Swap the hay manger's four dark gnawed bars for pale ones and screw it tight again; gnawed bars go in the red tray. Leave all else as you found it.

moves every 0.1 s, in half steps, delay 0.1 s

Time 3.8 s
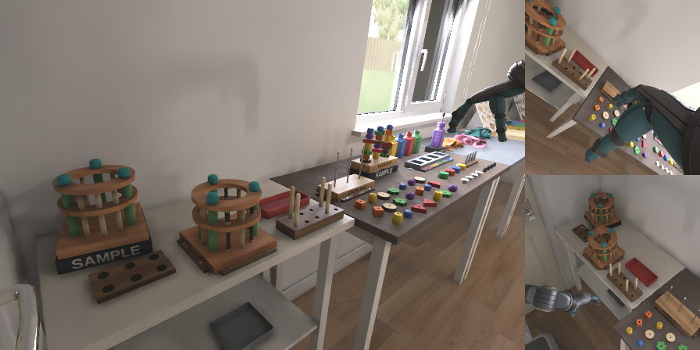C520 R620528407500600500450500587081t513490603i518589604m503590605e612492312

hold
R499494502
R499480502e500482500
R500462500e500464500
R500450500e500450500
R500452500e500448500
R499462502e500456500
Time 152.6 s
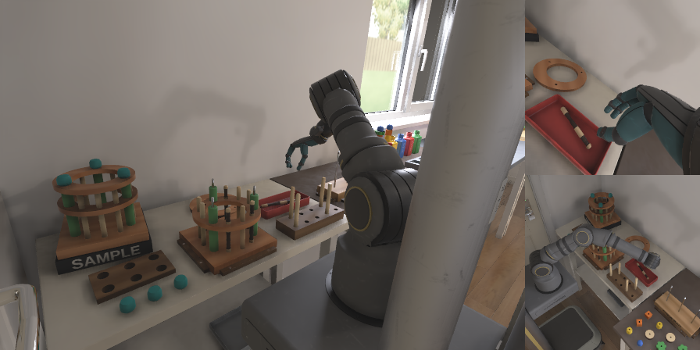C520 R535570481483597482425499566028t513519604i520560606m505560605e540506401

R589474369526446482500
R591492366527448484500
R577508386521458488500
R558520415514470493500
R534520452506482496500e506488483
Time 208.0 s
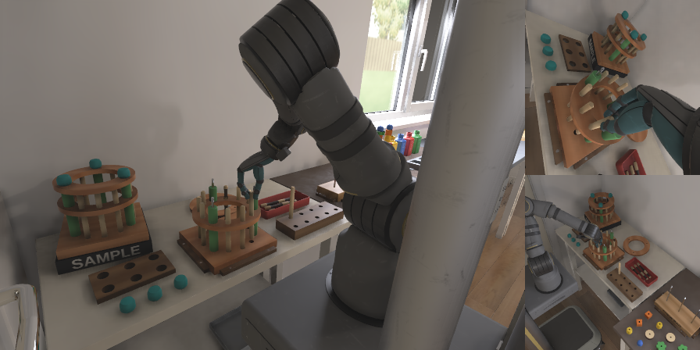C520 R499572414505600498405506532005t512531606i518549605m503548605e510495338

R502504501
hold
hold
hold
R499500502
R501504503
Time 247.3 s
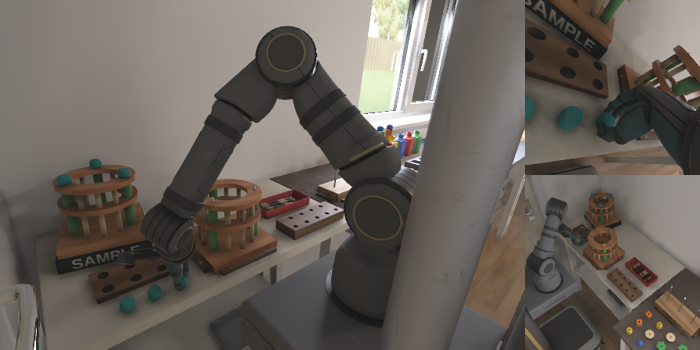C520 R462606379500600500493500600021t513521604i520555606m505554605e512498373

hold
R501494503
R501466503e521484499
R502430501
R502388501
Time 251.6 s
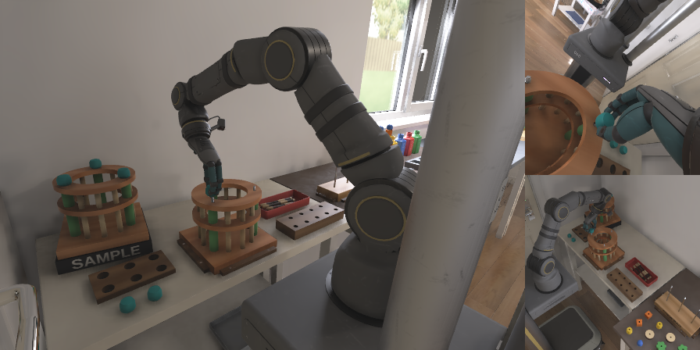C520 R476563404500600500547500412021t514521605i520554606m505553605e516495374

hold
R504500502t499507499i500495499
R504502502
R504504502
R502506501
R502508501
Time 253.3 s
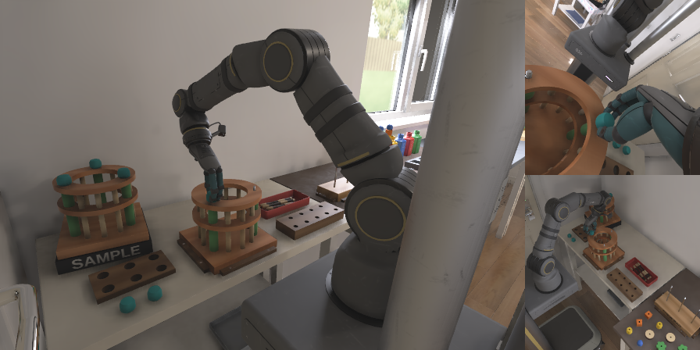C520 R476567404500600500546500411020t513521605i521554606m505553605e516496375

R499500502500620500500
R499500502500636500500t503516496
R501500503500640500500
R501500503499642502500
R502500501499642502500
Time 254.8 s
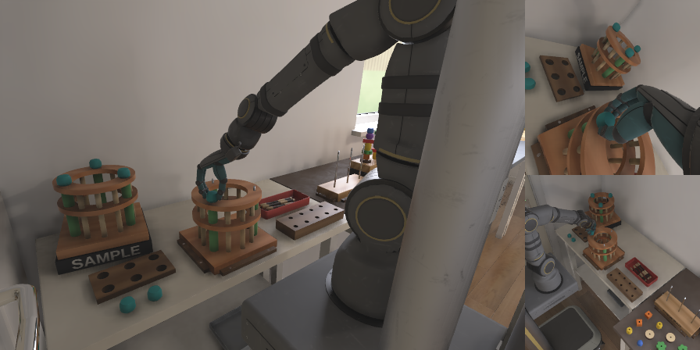C520 R476567404501600499416501554019t513523604i520555606m505554606e551480349

R498500499500572500500
R498500499501576498500
R500500500501580498500
R500500500503590499500
R499500502503610499500
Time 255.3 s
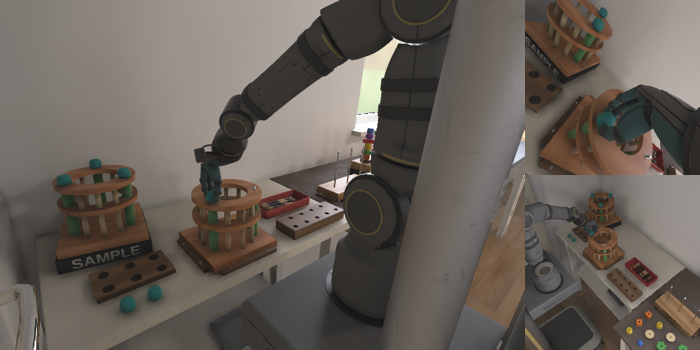C520 R477567404500600498451502587019t512523604i521555606m505554606e547480346

R499498502503628499500
R497498501503638499500
R497498501503640499500
R497498501503642499500
R499498502502642496500
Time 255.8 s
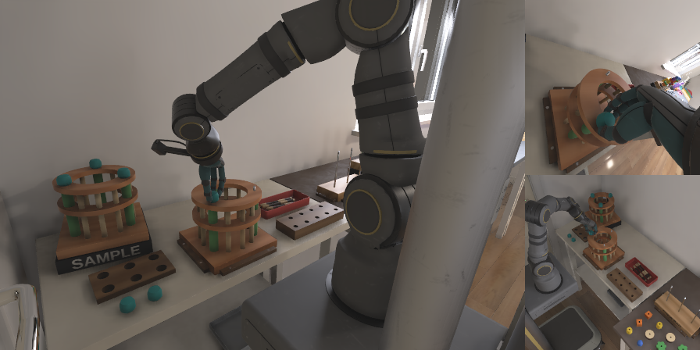C520 R477567404499600499547502588019t513522604i521555605m505553605e533484367

R499500502500642496500
R499500502499642497500
R500500500499642497500e443548537
R499498502499620497500e455534516
R499498502499576497500
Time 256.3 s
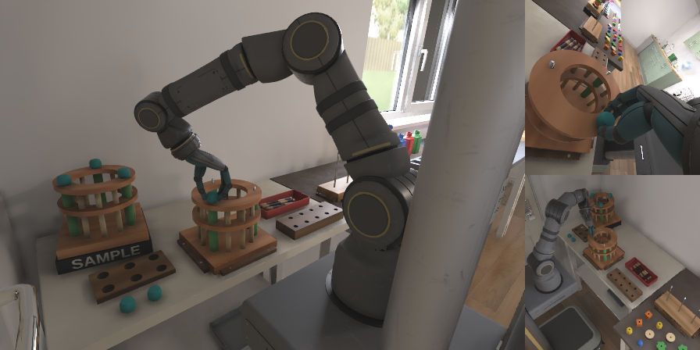C520 R477567404499600500600501504019t513522604i521554605m505553605e520494378

Rt504515496m500494498
R501498503500510500500
hold
hold
Rt503512497i498492498m500495499
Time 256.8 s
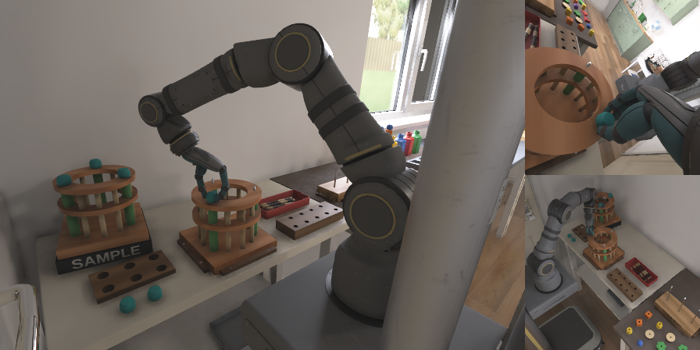C520 R476567404500600500598500480019t513522604i521554605m505553606e518495378

R501500503t501505499i499497499m500498499
R501500503500498500500t500499500i500501500m500501500e496500494
R501500503500496500500t500499500e494498488
R501500503500490500500t500498500i500502500m500502500e496496485
R501500503499454502500t501498500i500502500m500502500
R501498503500410504500t501496500i500505500m500506500
R502496501500374504500t500497500m500507499
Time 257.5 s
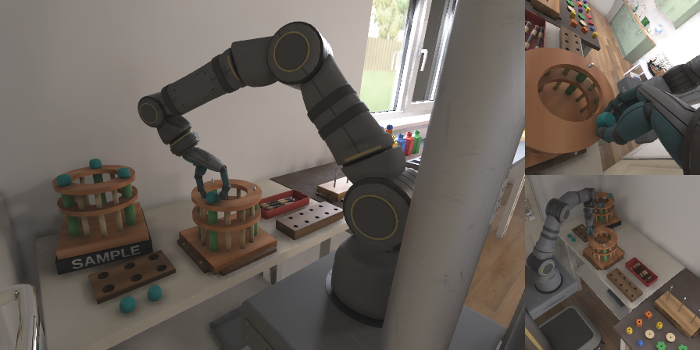C520 R476568404500600500599500488024t513519605i521557606m505556606e518495375

R501496503500358504500t499499500m501506499
R499498502498354504500i499501500m501502499
R499498502496354503500
R499498502495356502500m500499500
R499498502495356502500m500499500
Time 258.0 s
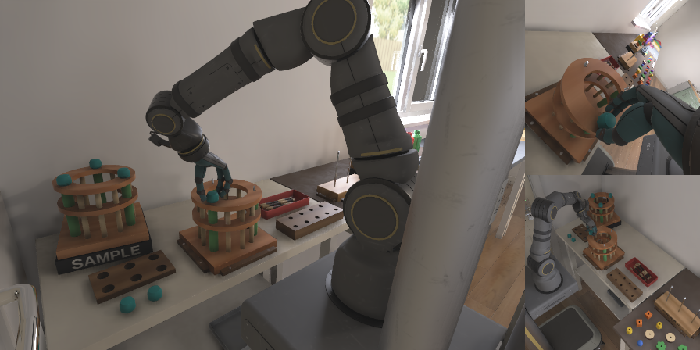C520 R476567404497600496556505583031t513517605i520561606m506562605e534483361

R499498502496354500500
R500498500496356500500
R500498500496370500500
R499498502496386500500
R498498504498398499500
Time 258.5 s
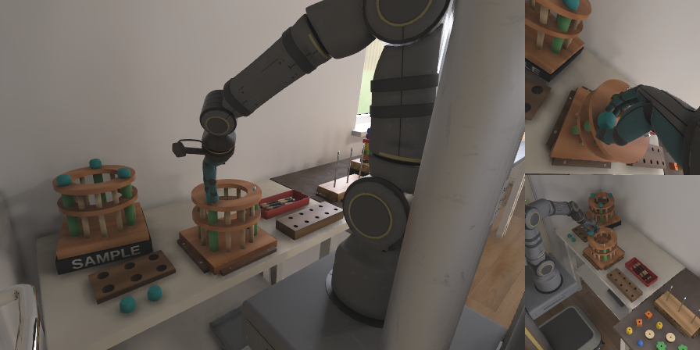C520 R476567404504600492467509594031t513517605i520561606m505561605e546480350

R496498505500404500500
R496498505500408500500
R496498503499408497500
R497500501499398497500
R499500497498382495500
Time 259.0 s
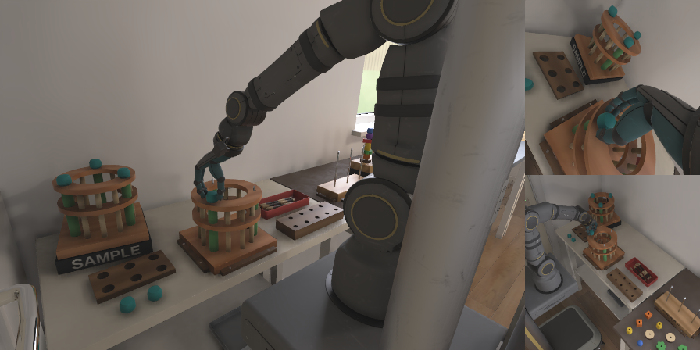C520 R476567404511599495411512544031t513517605i520561606m505561605e547480353

R498500499499368497500
R498498499499358497500
R499498497501354498500
R501500498502354496500
R504500497504354497500
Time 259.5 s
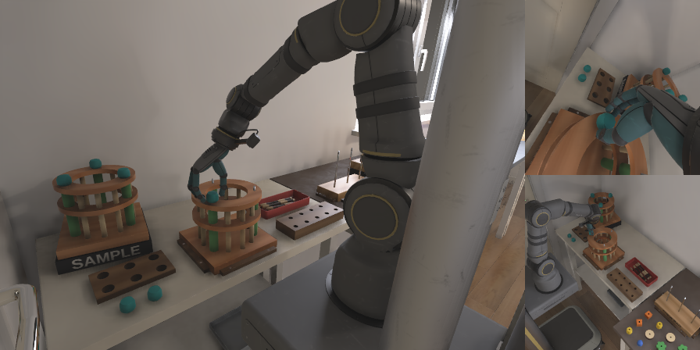C520 R476567404513599506409514460031t513517605i520561606m505561605e539482362

R505500498504354495500
R504500500504354497500
R504500500505356498500
R506500501504356500500
R505500503506356501500
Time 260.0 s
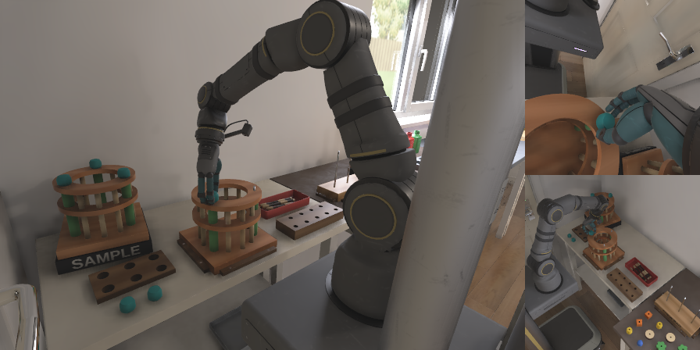C520 R476567404499598519502519402031t513517605i520561606m505561605e527489372

R504500502504380500500
R501498503502426501500
R502498501500468500500
hold
hold
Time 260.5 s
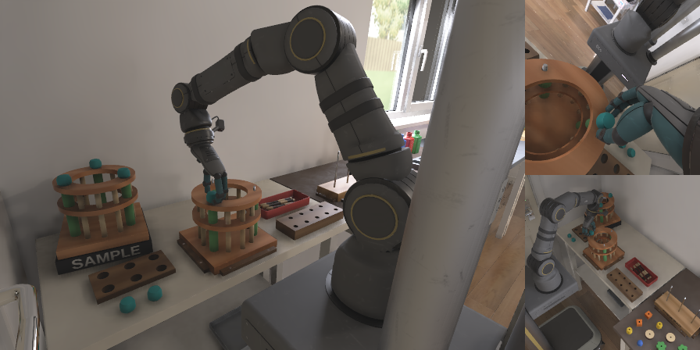C520 R476567404487598516561521423031t513517605i520561606m505561605e524490372

hold
Rt500505500i500494500m500495500
R500500500500502500500
R500500500500504500500t500505500i500494500
R502500501500506500500t500499500i500494500m500495500
R500500500500532500500i500499499m500495500
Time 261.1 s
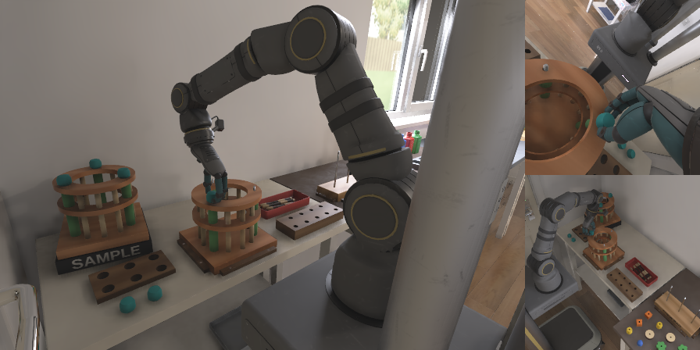C520 R477567404487598516560521423023t513520605i520556606m505557605e524490372

R500500500500578500500t500501499i500497499m499500500
R497500501500618500500t501508498i499496498m500500499
R495500502500642500500t501514497i499494499m500498498
R495500502499648502500t502517496i499493498m500494497
R495500502499650502500t502512498i499494499m500494498
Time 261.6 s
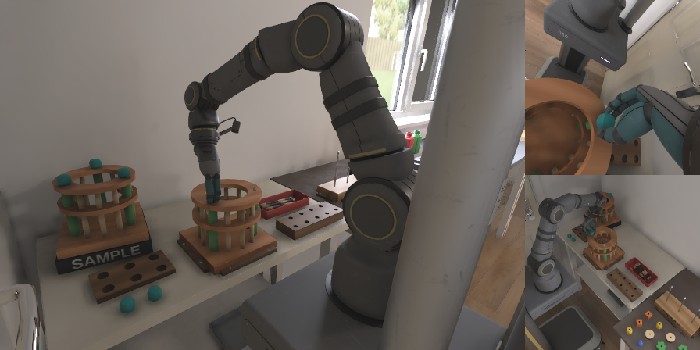C520 R476567404501598521498521402021t512522604i520554605m505556605e529487371

R495500502499650502500t502513497i499493498
R496500505500650500500m500494498
R496500505500650500500t502514496
R497500505500648500500
R499500506499646502500
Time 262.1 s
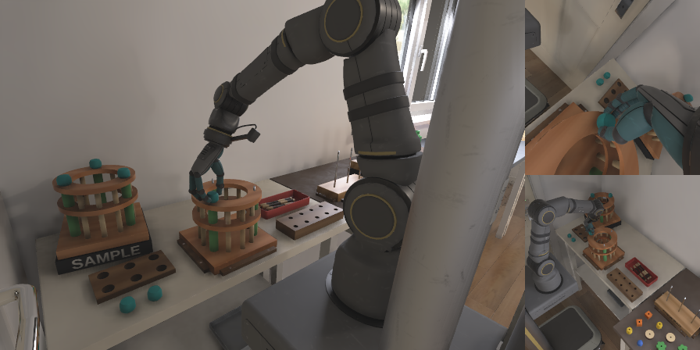C520 R476567404519598510412522458020t512522604i521554605m506555605e539482361

R501500507499640502500
R501500507501634503500
R502500505502626501500
R502500505502622501500
R502500505500622500500
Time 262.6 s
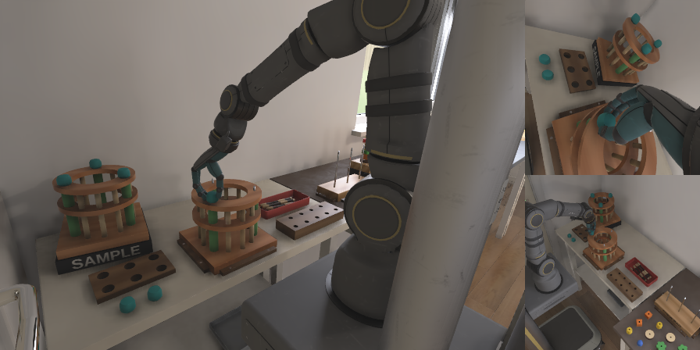C520 R476567404518598489417521551020t512523604i521554605m506556605e545480354

R505500504500626500500
R505500504500632500500
R505500503502640501500
R505500503503646499500t503512497i498492498m499492497
R508500502501650498500
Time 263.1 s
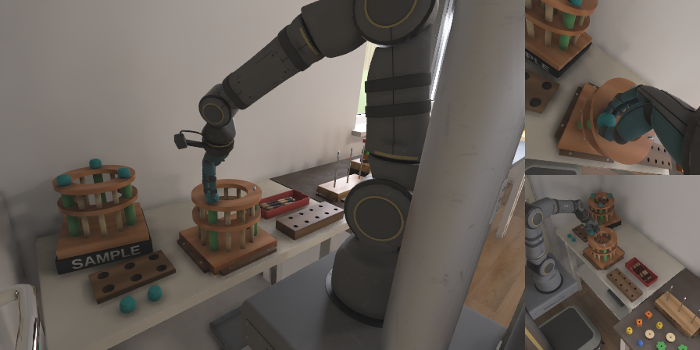C520 R476567404503598478483522596020t512523604i521554605m506556605e542480354

R506500501501652498500
R507500499499652497500
R506500496501650498500
R504500495501650498500
R503500495500650500500
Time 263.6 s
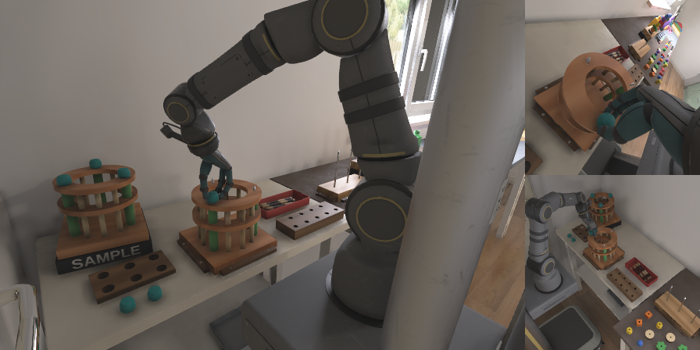C520 R477567405483598487578522559020t513522604i520554605m505555605e530484361

R503500495498650499500
R502500496498628499500
R501500498498582499500t501512497i499493498m500495498
Rt501511498m500496499
Rt500509498i499495499
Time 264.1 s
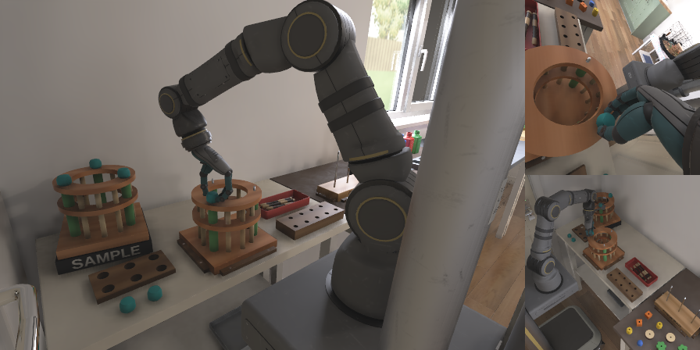C520 R477567404480598507592521468020t514522604i520554605m505555604e522489367

R500500500
Rt501511497i499494498
Rt501510498i499495499
Rt500504499i500498499m500498499
R500500500500498500500t500499500i500501500m500501500
R500500500500496500500t500498500i500501500
R500500500500490500500t500498500i500502500m500502500
R501500503500452500500t500498500i500502500m500503500
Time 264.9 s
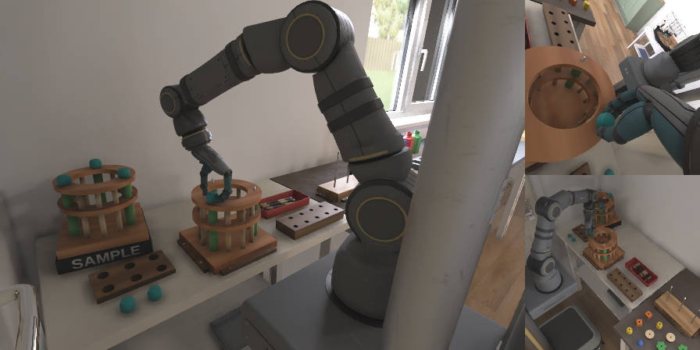C520 R477567404481598507591521465024t513520605i521556606m505556605e522489367

R502498505500406500500t500496500i500504500m500504500
R501498507500370500500t500497500m500502500
R499498506500356500500t500498500i499504500m500501500
R499498506500352500500t500501500
R497498505500350500500i499501500m500501500
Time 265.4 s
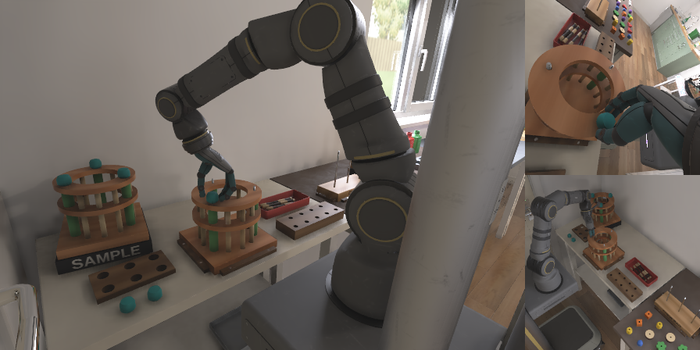C520 R477567404480598492590521537031t513517605i520560606m505560605e528485362

R496498505502350501500
R496500503502350501500
R497500501500350500500
R496500500501350498500
R496498500501356498500
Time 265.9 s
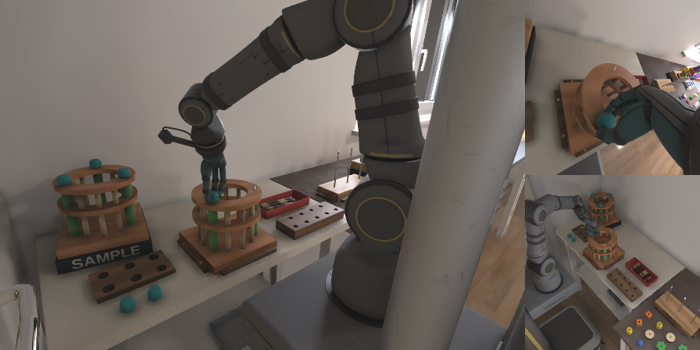C520 R476567404498598478508522597030t513518605i520561606m505561605e541481355

R496498500502366501500
R497498501502372501500
R497498501502378501500
R499500502500378500500
R500500500500374500500
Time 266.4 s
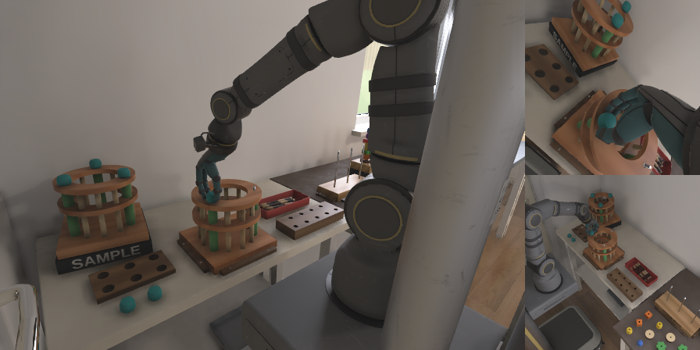C520 R476567404516598485430521568030t513518605i520561606m505561605e545480354

R499500497499368502500
R497498496499360502500
R499498497499354502500
R500498496499350502500
R502500496499348502500
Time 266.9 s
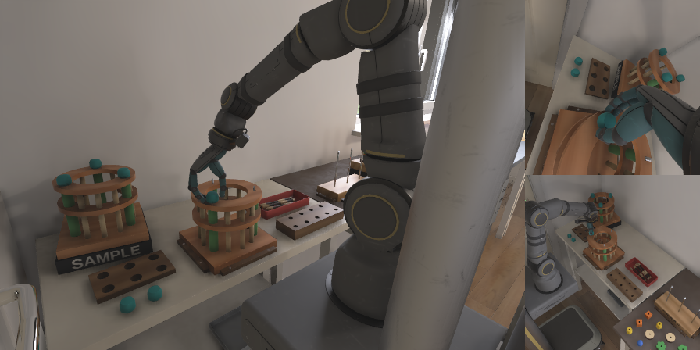C520 R476567404521598506407522470030t513518605i520561606m505561605e538482362

R505500498499348502500
R505500498500348500500
R506500501500350500500
R506500501500350500500
R505500503498350499500
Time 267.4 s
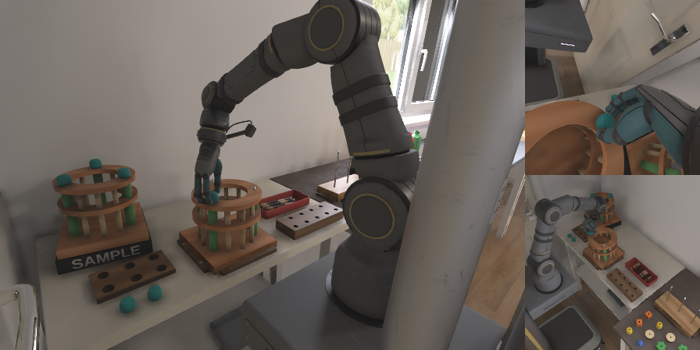C520 R476567404505598521475521406030t513518605i520561606m505561605e530486370

R505500503498354499500
R503498504498390499500
R501498503500438500500
hold
hold
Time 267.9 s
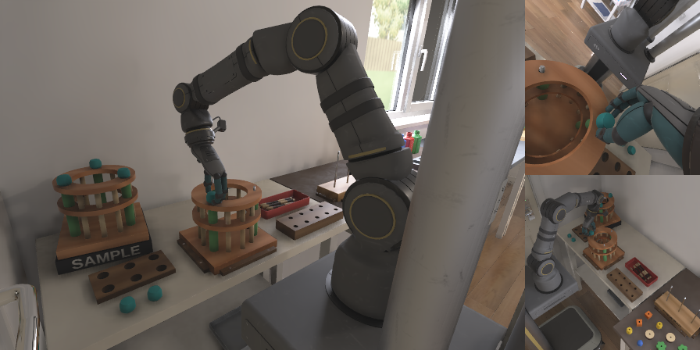C520 R477567404487598516559521422030t513518605i520561606m505561605e525490373

R502500501
hold
Rt499505500i500495500m500496500
R502500501500502500500i500494500
R502500501500504500500t500505500i500494500m500496500
R502500501500506500500t500499500i500494500m500496501
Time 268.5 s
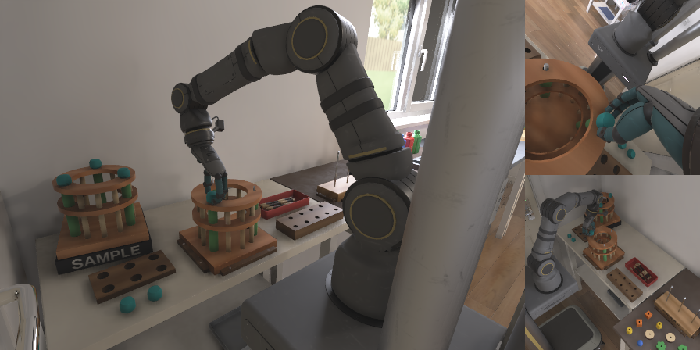C520 R477567404487598516560521423024t513520605i520556606m505557605e525490373

R500500500500524500500i500499499m500496500
R498500499500568500500m500495500
R496500500500610500500t500503499i500497499m500499499
R496500500500638500500t501509498i500494499m500498499
R495498502499648502500t501514497i499492499m500495498
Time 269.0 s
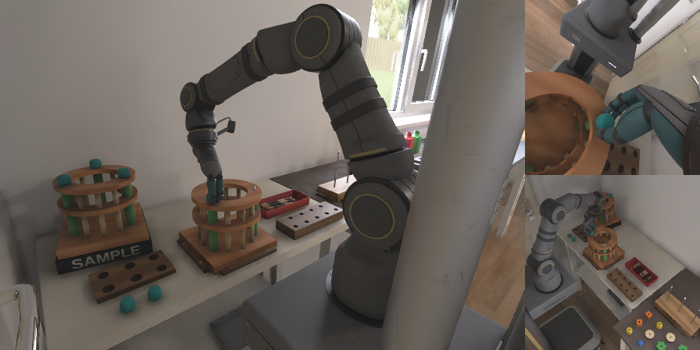C520 R476567404497598521513521403023t512520604i520554605m505556605e528488373

R495498502499650502500t502515496i499491498m500492497
R496498505499650502500t502511498i499494499m500494498
R496500505500650500500
R497500505500650500500
R499498506500650500500t502511498i498494498
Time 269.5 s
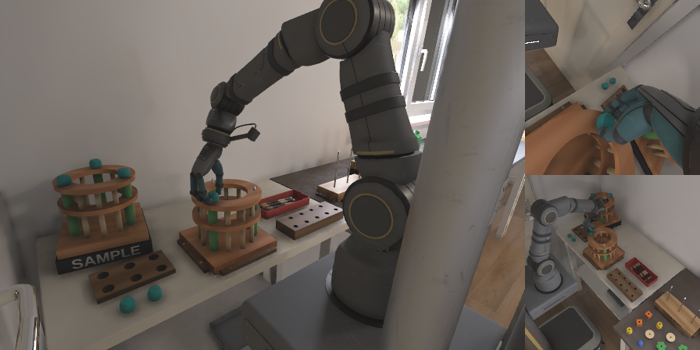C520 R476567404518598512420522445021t512521604i521553606m506555605e537483364

R501498507499646502500t502513497i498493498m499493497
R501500507501640503500t502514497m499492497
R503500508502634501500
R504500506500628500500
R504500506500624500500i499491497
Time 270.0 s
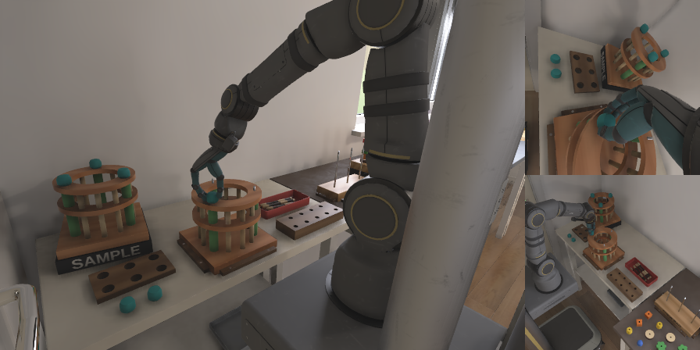C520 R476567404520598493408521532020t513522605i520554606m505556605e543481356

R505500504500622500500
R505500504503624499500
R505498503503630499500
R507498503503638499500
R508500502501644498500
